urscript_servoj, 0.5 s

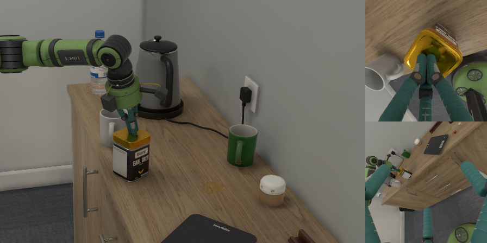R joints 38 20 -5 136 -109 88 16, 437 -44 338, 45 84 -30, 82 -52 -25, 102. L joints -18 78 31 82 -119 95 39, 343 665 128, 4 28 -96, 82 -55 -13, 2. Torso joints 676. Camera 1235 -386 805, -52 74 -43, 80 60 6
servoj([0.6598, 0.3413, -0.0950, 2.3675, -1.9021, 1.5314, 0.2766]) # right
rq_move(0) # right
servoj([-0.3134, 1.3533, 0.5476, 1.4382, -2.0712, 1.6566, 0.6779]) # left
rq_move(250) # left
set_torso([0.676])

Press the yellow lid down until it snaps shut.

servoj([0.6648, 0.3394, -0.0992, 2.3641, -1.9046, 1.5324, 0.2786]) # right
servoj([-0.2970, 1.3386, 0.7470, 1.6132, -2.0699, 1.9377, 0.7257]) # left
rq_move(92) # left
